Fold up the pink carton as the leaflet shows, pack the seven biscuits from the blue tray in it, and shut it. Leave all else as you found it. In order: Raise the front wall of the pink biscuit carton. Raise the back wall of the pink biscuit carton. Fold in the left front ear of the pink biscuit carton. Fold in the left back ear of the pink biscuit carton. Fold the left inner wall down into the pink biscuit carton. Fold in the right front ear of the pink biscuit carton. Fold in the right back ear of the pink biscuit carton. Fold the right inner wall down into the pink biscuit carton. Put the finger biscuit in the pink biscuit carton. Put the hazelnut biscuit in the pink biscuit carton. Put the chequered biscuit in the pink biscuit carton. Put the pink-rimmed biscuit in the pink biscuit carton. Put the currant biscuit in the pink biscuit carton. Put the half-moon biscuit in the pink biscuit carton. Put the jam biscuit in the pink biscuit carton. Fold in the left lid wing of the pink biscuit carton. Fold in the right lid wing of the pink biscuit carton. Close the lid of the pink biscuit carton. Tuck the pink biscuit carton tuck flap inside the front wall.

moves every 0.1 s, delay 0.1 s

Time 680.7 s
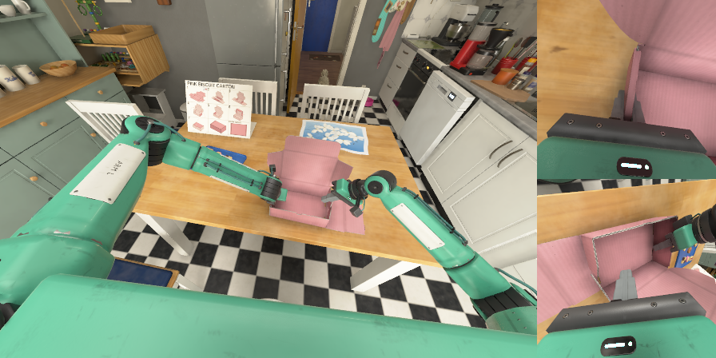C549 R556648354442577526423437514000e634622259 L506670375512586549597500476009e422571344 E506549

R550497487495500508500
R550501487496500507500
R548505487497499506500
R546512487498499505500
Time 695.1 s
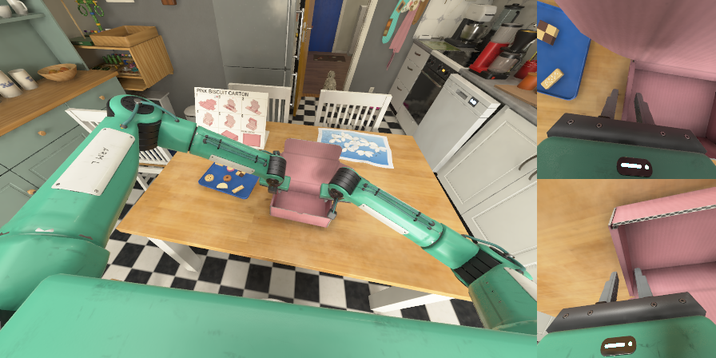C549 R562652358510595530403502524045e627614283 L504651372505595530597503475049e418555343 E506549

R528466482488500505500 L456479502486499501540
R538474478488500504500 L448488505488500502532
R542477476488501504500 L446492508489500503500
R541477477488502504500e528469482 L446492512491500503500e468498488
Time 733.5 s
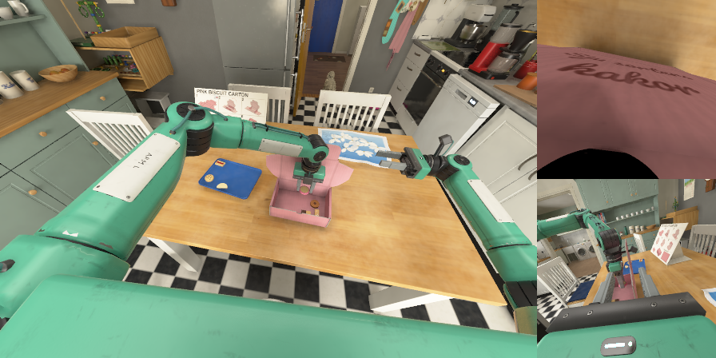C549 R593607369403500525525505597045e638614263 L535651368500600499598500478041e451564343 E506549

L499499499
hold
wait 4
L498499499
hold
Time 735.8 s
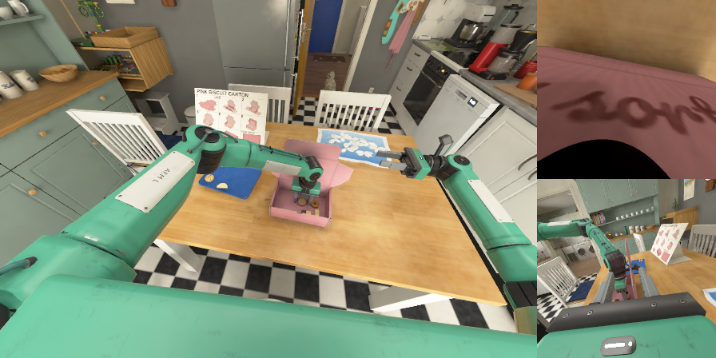C549 R593607369403500525525505597045e638614263 L535672367500600500597500477050e455577342 E506549

L499478499
L499456500
L497447500e492469505
L492449499e487469504
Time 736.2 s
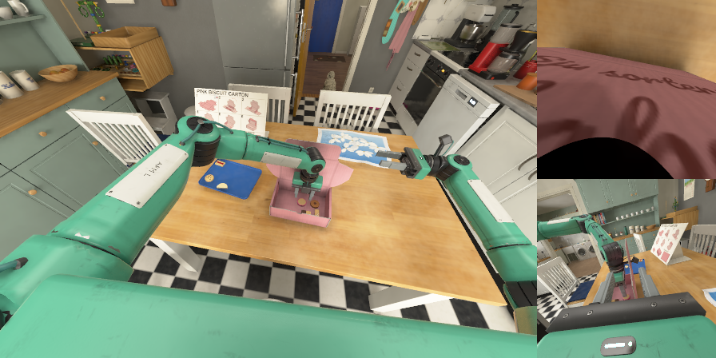C549 R593607369403500525525505597045e638614263 L535657367500600500597500477050e452567343 E506549

L475462502e474474505
L457478504e462482504
L447491506e453491502
L444497506e454495500
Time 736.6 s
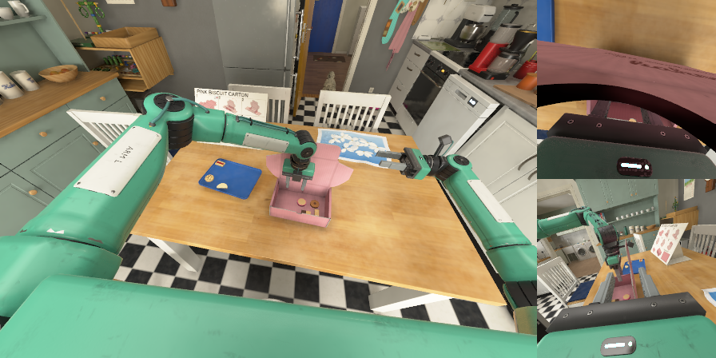C549 R593607369403500525525505597045e638614263 L519646369500600501597500477050e435558345 E506549

L444500505499500500500e454495497
L445499506
L445499506
L444500507500498500512
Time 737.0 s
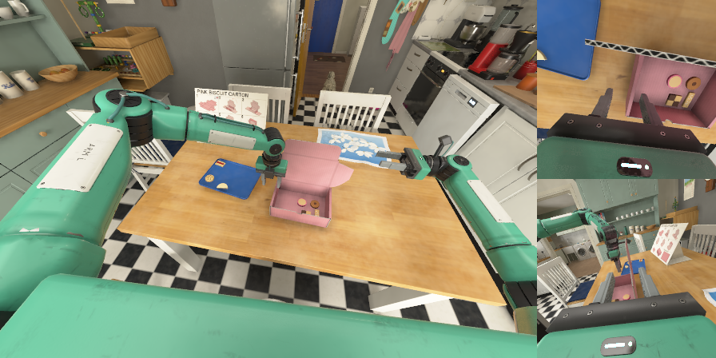C549 R593607369403500525525505597045e638614263 L495646372500600500597500477050e414556342 E506549

L445502509500495500500e461498489
L446504512500492500500e465498488
L449506515500488501500
L452508518500484501500
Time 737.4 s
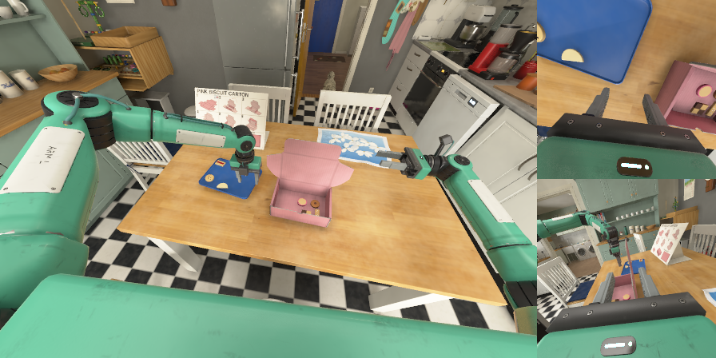C549 R593606369403500525525505597045e639613263 L471647378500600500599500489062e396555337 E506549

L457510519500482500500
L461510519500481500500e485507493
L463510519500481500500e490505495
L463510519500481500500
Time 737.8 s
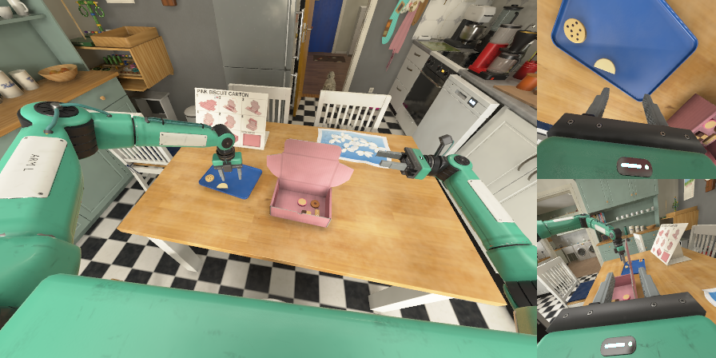C549 R593607369403500525525505597045e639614263 L454653387500600500598500518062e389558333 E506549

L463510519500481500500
L463509520501481500500
L463510519501481501500
L463510519500482501500e499508499
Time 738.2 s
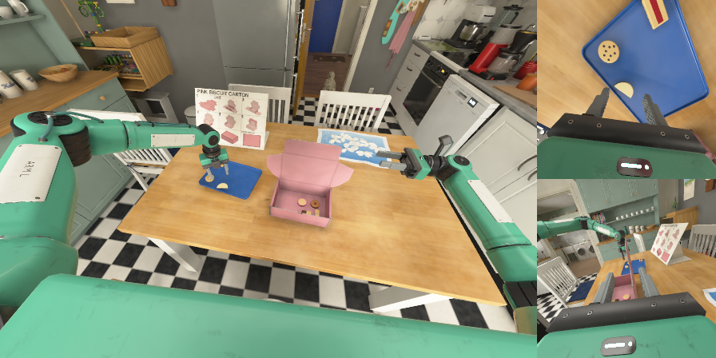C549 R593607369403500525525505597045e639614263 L437658396500600500589500546062e384563330 E506549

L467509517500483500500e501506500
L472507515501485500500
L481504510501490500500
L490502504500495500500
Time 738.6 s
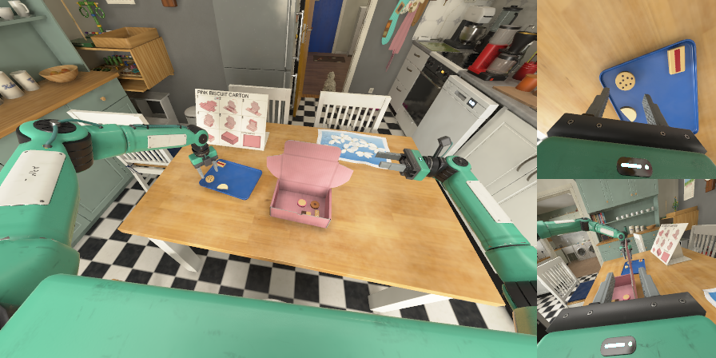C549 R593608369403500525525505597045e639614263 L425663403500600500577500564062e384566330 E506549

L496499501
hold
L500499499
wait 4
L501499499
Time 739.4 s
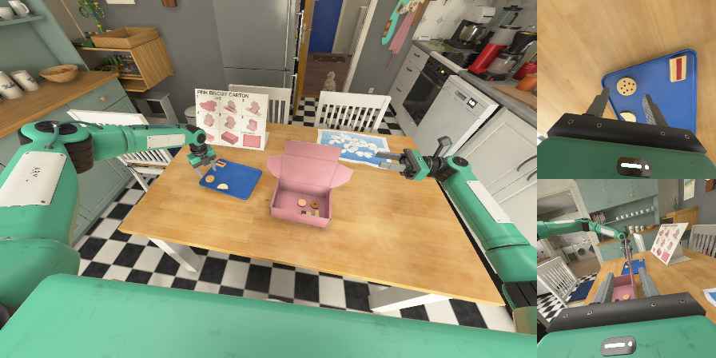C549 R593608369403500525525505597045e639614263 L424663403500600500576500566062e384566330 E506549

hold
hold
hold
L500512498500497500497
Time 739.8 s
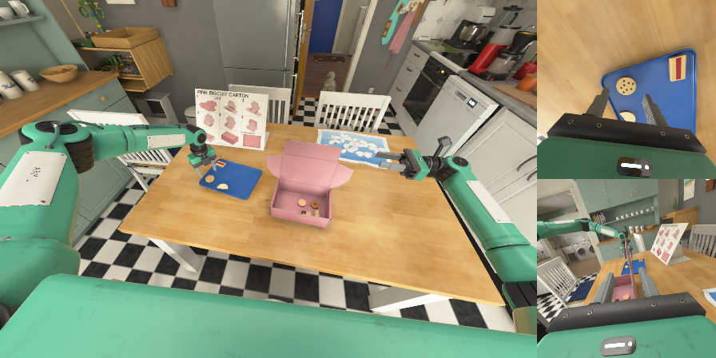C549 R593608369403500525525505597045e639614263 L424663403500600500576500565062e384566330 E506549

L501524498500495500500
L500525498
L500518499501499500500
L499510499501499500500
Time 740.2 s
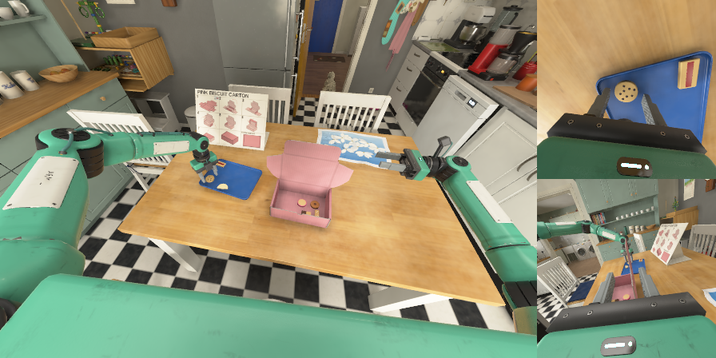C549 R593608369403500525525505597045e639614263 L425673403500600500572500569059e386572331 E506549

hold
L500499499
L500498499500500500482
L500499499
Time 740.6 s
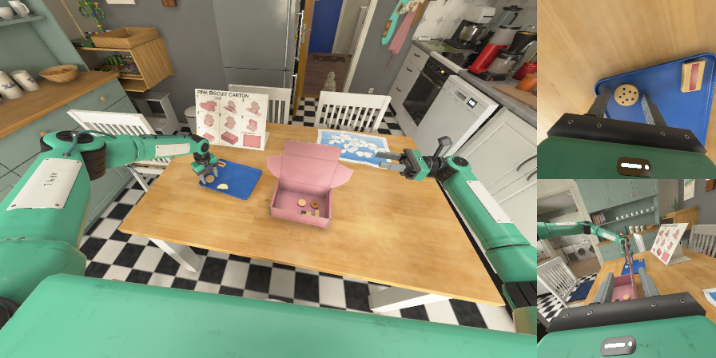C549 R593608369403500525525505597045e639614263 L425673403500600500572500569053e386573331 E506549

hold
hold
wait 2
L500481499e499489501
L503464497500502500500e494480499
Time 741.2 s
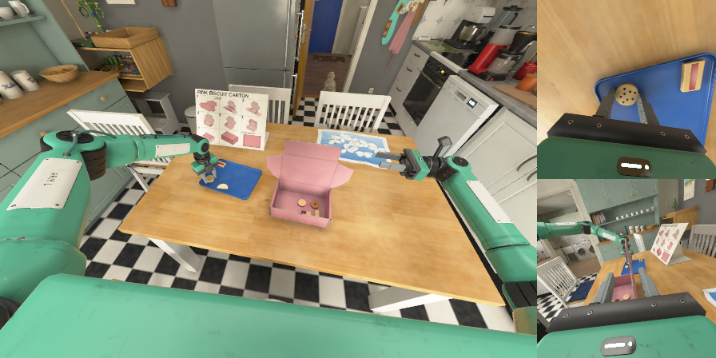C549 R593608369403500525525505597045e639614263 L425673403500600500572500569041e386571331 E506549

L513464489500508500500e493478497
L524474480500514500500
L530482477500517500500
L532488476500518500500
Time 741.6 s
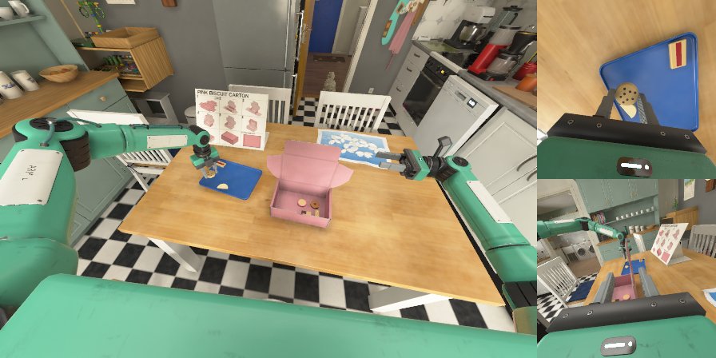C549 R593608369403500525525505597045e639614263 L432659397500600500582500558041e383562330 E506549

L532491475499519500500
L532490475499519500500e507494505
L532490475500519499500e509492505
L532491474500519499500
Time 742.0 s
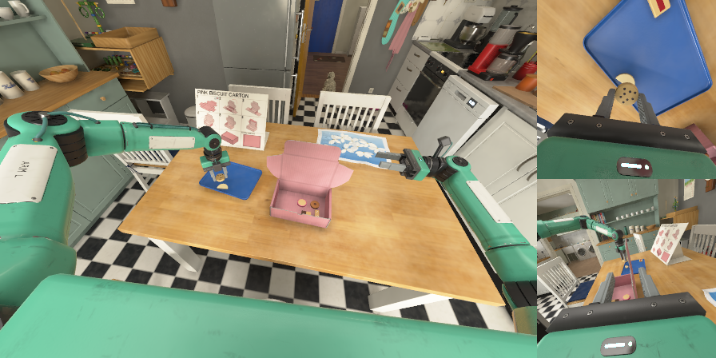C549 R593608369403500525525505597045e639614263 L447655387500600500595500532041e384559331 E506549

L532491474499519500500
L533489475499518500500
L535490475500518500500e517496509
L538491474500518500500e522495511
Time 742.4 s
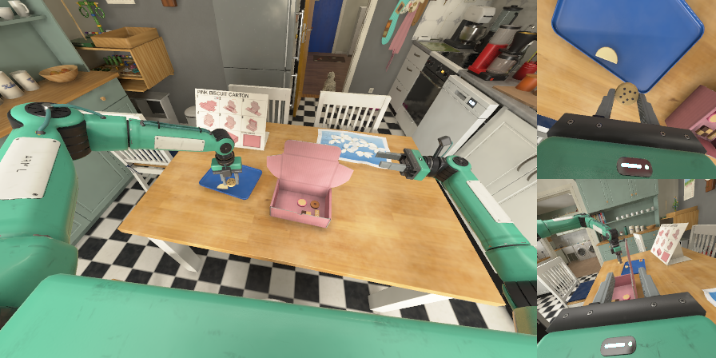C549 R593608369403500525525505597045e639614263 L462651376500600500600500503041e390556333 E506549

L543492475500516499500e528497513
L547493477500513499500e533498514
L550495480500509500500e539501515
L551497482500505500500e541502514
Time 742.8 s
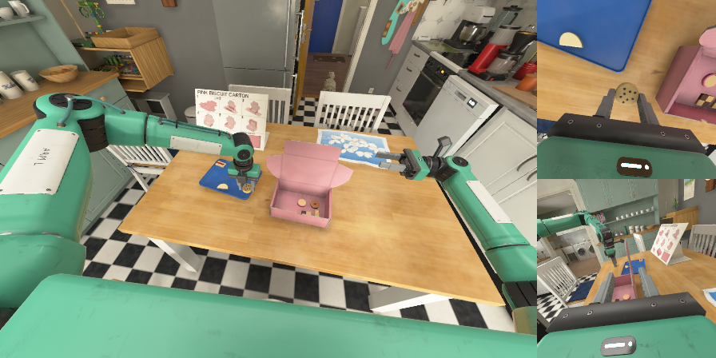C549 R593608369403500525525505597045e639614263 L482648365500600500598500480041e403555339 E506549

L551498484e545505513
L552499486e546506510
L552500486500500499500e547506508
L550500487e547509506
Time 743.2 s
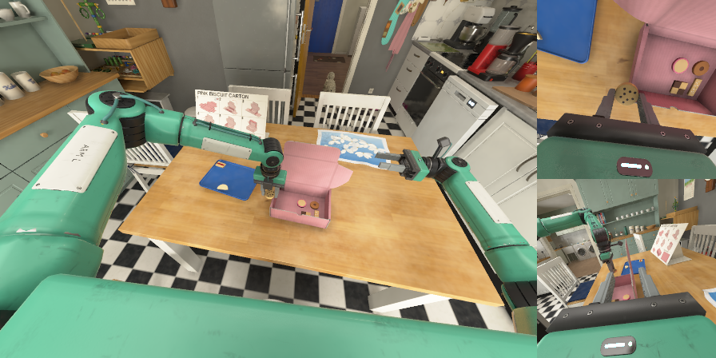C549 R593607369403500525525505597045e639614263 L505647359500600500598500478041e424556344 E506549

L541505490e540511504
L528515491e530514502
L516513495e519511500
L507505498
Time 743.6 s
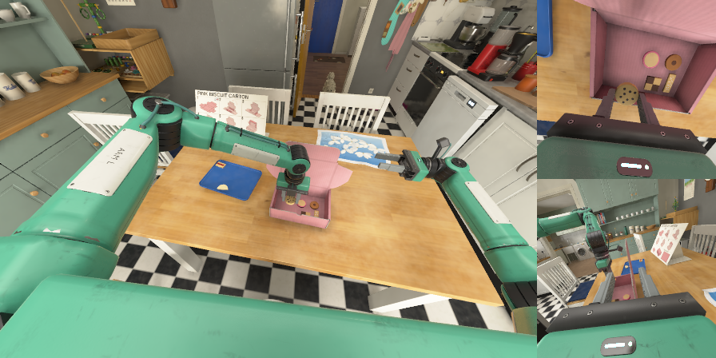C549 R593608369403500525525505597045e638614263 L521652355500600500597500478041e437561345 E506549

L502500499
hold
hold
hold
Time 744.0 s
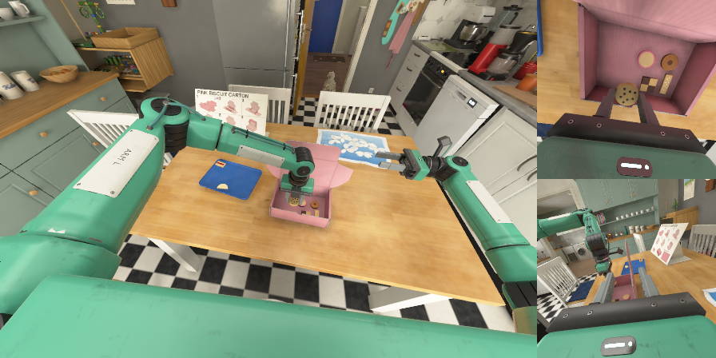C549 R593608369403500525525505597045e638614263 L523652354500600500597500478041e438561345 E506549

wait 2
L498499499
hold
L498499500
hold
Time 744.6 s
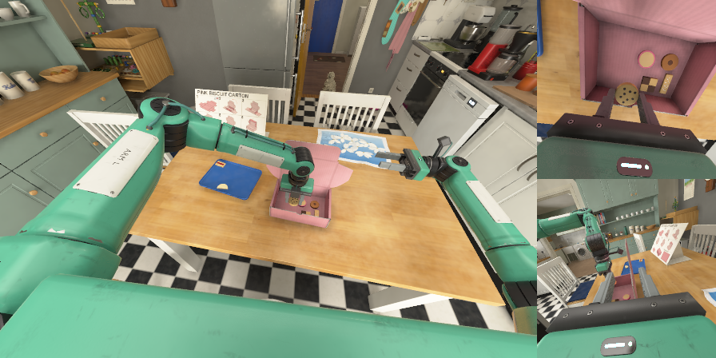C549 R593608369403500525525505597045e638614263 L523653355500600500597500478041e437561345 E506549

hold
hold
L499515501
L499531502
L499538501
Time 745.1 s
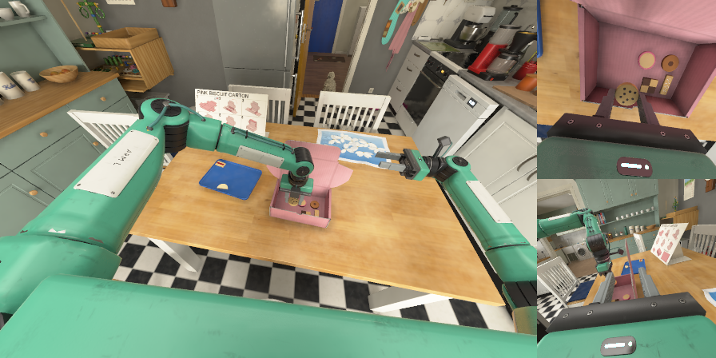C549 R593608369403500525525505597045e638614263 L522657355500600500597500478041e438566345 E506549

L500536500e511522498
L499529498
L499519499500500500510
L499510499
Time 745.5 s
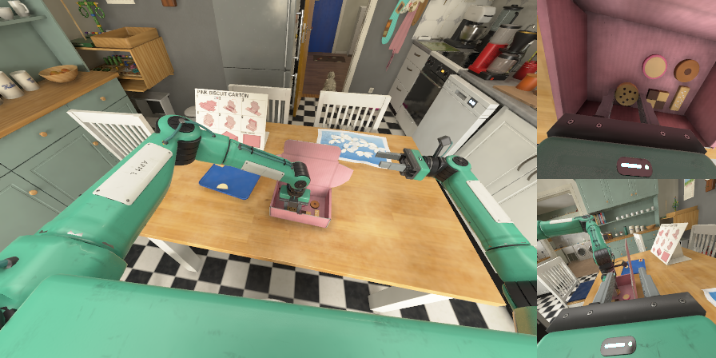C549 R593608369403500525525505597045e638614263 L522672355500600500598500478041e441574344 E506549

hold
hold
hold
hold
L499479499
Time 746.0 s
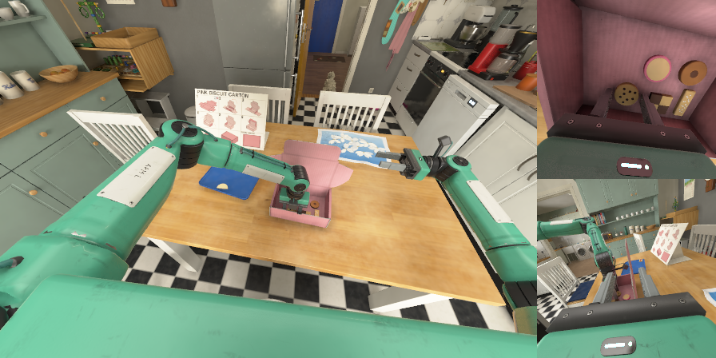C549 R593608369403500525525505597045e638614263 L523673356500600500597500478051e442574344 E506549

L499459499
L498450500e493471503
Re498499504 L494451500e489469502
Re498497503 L479461504e477475500
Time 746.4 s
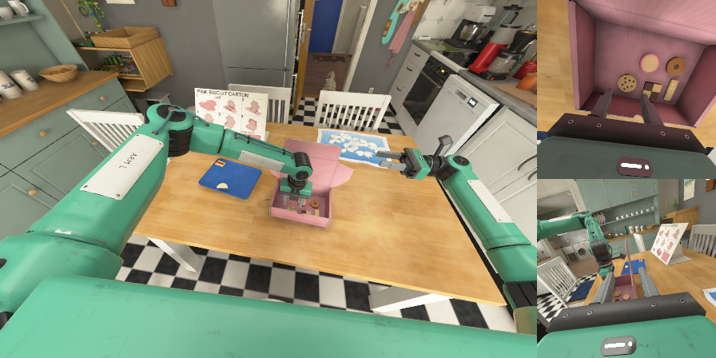C549 R593607369403500525524505597045e638614263 L522653356500600500597500478051e437562345 E506549

L463475508
L452489510
L449496511
L448500511e457495492
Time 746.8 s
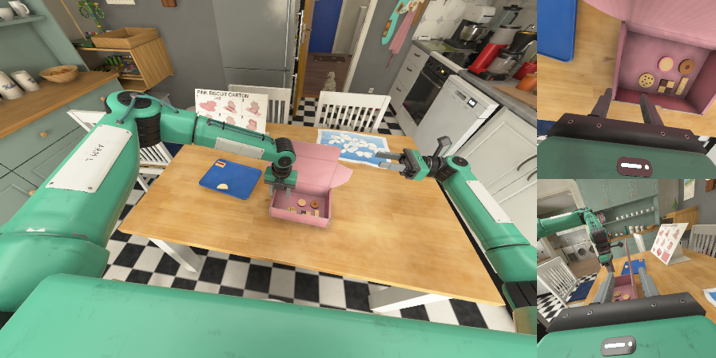C549 R593608369403500525525505597045e638614263 L503647360500600500597500478051e418557343 E506549

L448500511e461496491
L449501513e460500489
L449503515500499500519e463502488
L450507517500498500500e468504488
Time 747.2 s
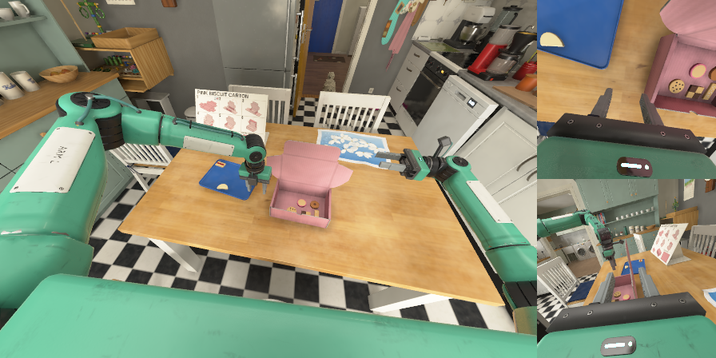C549 R593608369403500525525505597045e638614263 L480649366500600500598500478055e400556338 E506549

L453509521500498500500e474504489
L456513524500498500500
L458515526500497501500
L458517527500496501500
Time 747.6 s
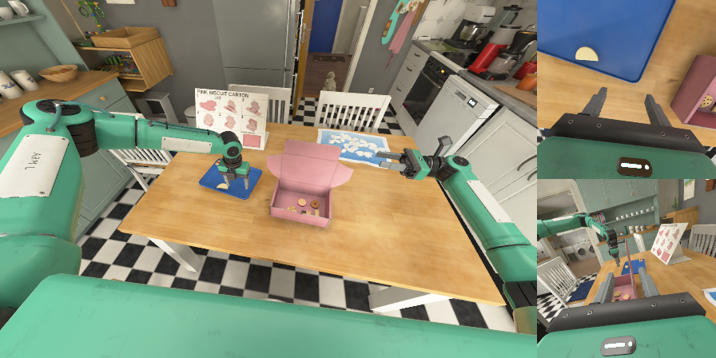C549 R593607369403500525525505597045e639614263 L461653377500600499598500482070e389558333 E506549

L460518527501496500500e491511495
L465516524501497500500
L471513520501497500500
L481509513
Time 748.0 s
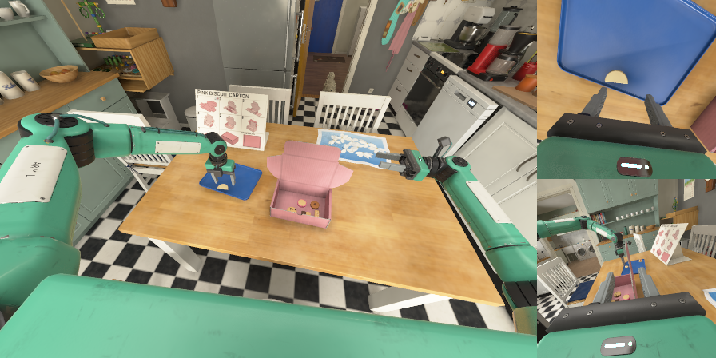C549 R593608369403500525525505597045e639614263 L445662388500600500599500487070e385564331 E506549

L490503507
hold
hold
hold
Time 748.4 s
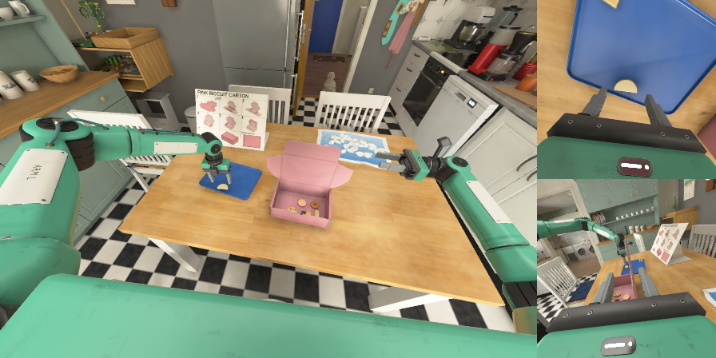C549 R593608369403500525525505597045e639614263 L443663390500600500599500488070e385565331 E506549

hold
L499500499
hold
L500500499
hold
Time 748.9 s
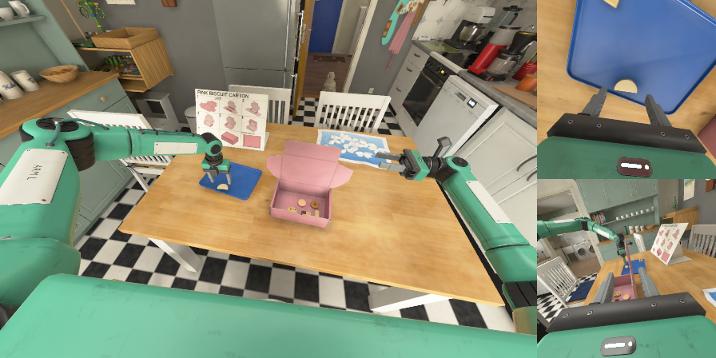C549 R593608369403500525525505597045e639614263 L443663390500600500599500488070e385565331 E506549

hold
hold
L499512499500502500497
L499523499500505500500
L500524499
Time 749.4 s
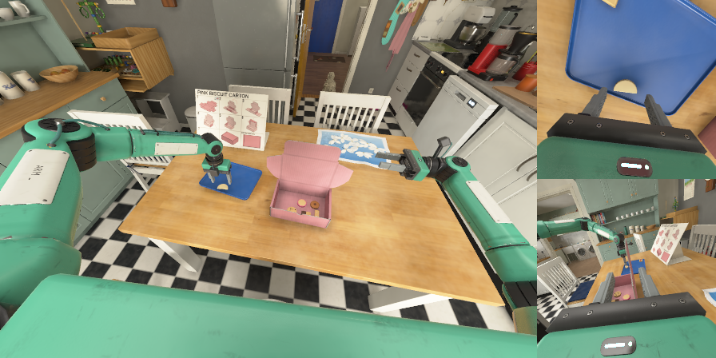C549 R593608369403500525525505597045e639614263 L443667390500600500599500485067e386568332 E506549

L500519500500501500500e509510504
L500510499
hold
hold
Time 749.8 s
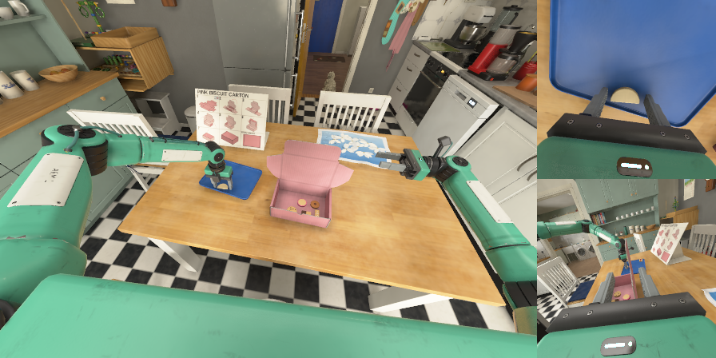C549 R593608369403500525525505597045e639614263 L443673390500600500599500483067e388570332 E506549

L499499499500500500482
hold
hold
hold
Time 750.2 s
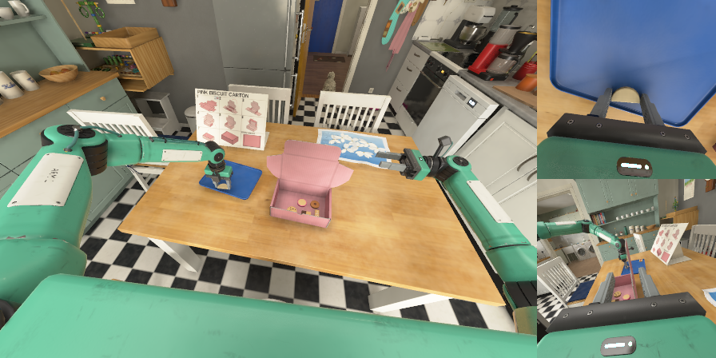C549 R593608369403500525525505597045e639614263 L443673390500600500599500483052e388570332 E506549

hold
L499500499500500500497
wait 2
L500482499
L503466498
L515462493500501500500
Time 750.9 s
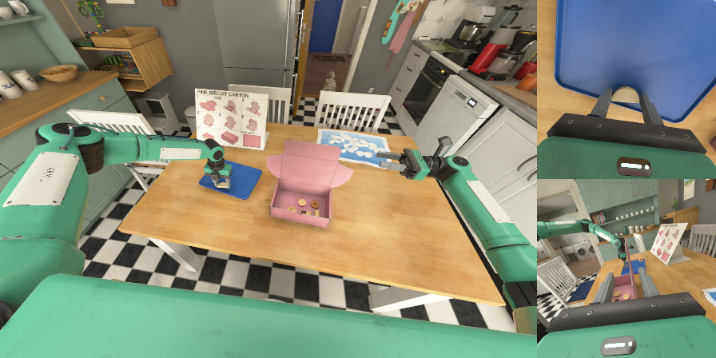C549 R593608369403500525525505597045e639614263 L444666390500600500599500483052e386566331 E506549

L529468486500502500500e508481505
L538474482500502500500
L543479480500502500500
L545483480
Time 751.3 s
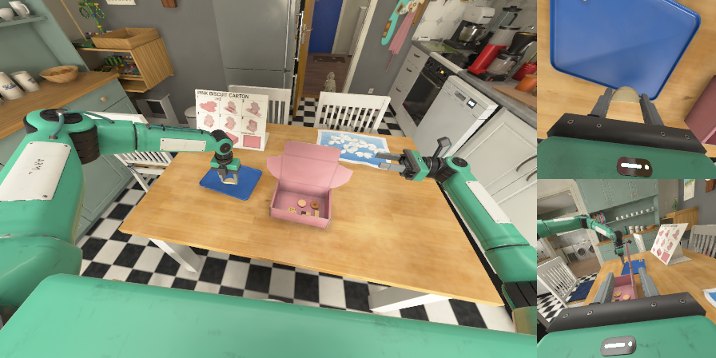C549 R593609369403500525525505597045e638614263 L459655383500600500598500480052e390561334 E506549

L547484481500501500500e527492512
L548487483500502499500e531494513
L549489485e535496513
L550492488
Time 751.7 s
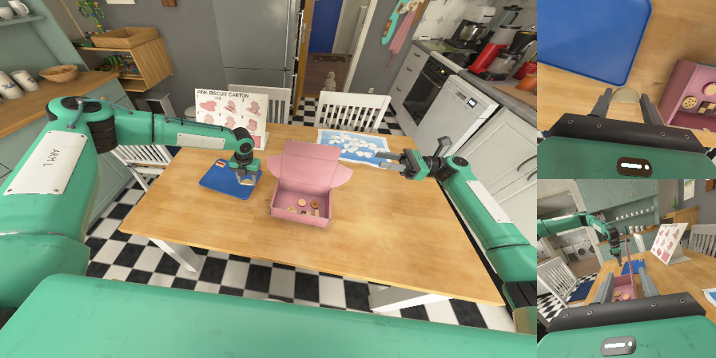C549 R593608369403500525525505597045e639614263 L481649376500600500598500478052e403556339 E506549

L550495490
L550497491
L551499492500501500500e545505508
L551499493e547503506
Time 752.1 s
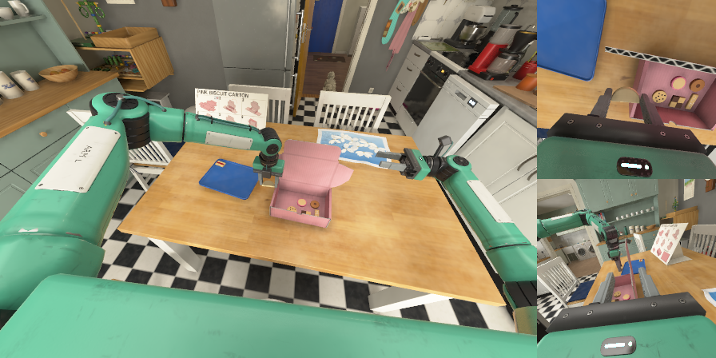C549 R593607369403500525525505597045e639614263 L504647372500600500597500478052e422557344 E506549

L551498493e549505504
L550499493e547508502
L548501493e547510499
L540507494
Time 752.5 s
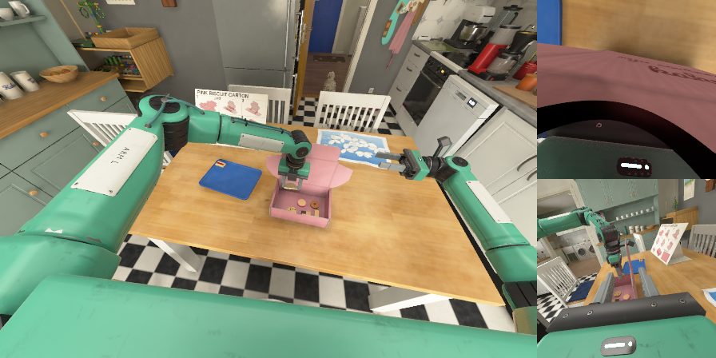C549 R593608369403500525525505597045e638614263 L526648369500600499597500477052e443561345 E506549

L528513495
L515511497
L506505498
L501501499
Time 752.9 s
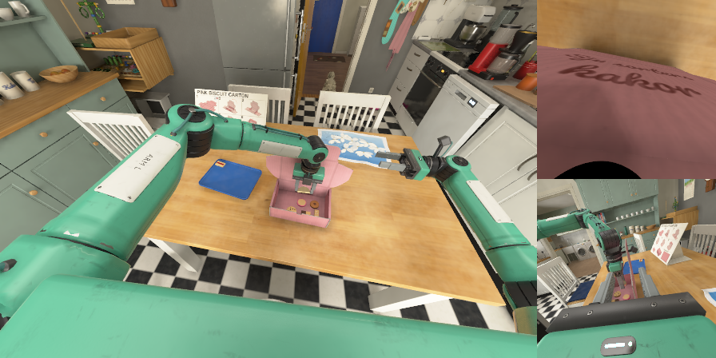C549 R593608369403500525525505597045e638614263 L535652368500600500597500477052e451565343 E506549

hold
L499499499
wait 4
L498498499
hold
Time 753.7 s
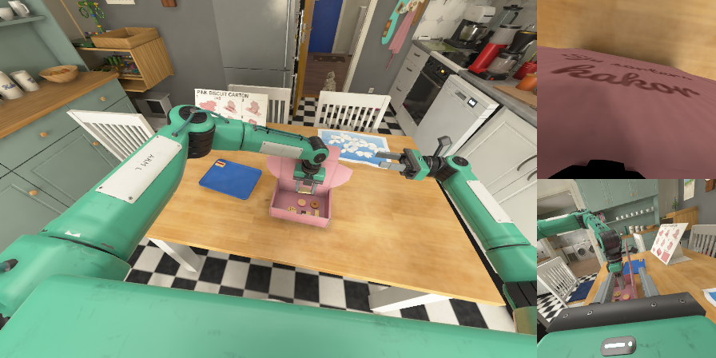C549 R593608369403500525525505597045e638614263 L535652368500600500597500477052e451565343 E506549

hold
hold
L499513497
L499528496
L499534497e507521496
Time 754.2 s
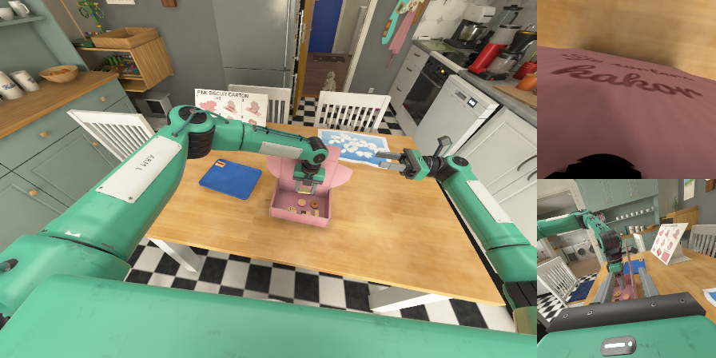C549 R593608369403500525525505597045e638614263 L535657367500600499597500477052e452569343 E506549

L499531499e509519496
L499525499
L499518498501500500508
L499508499
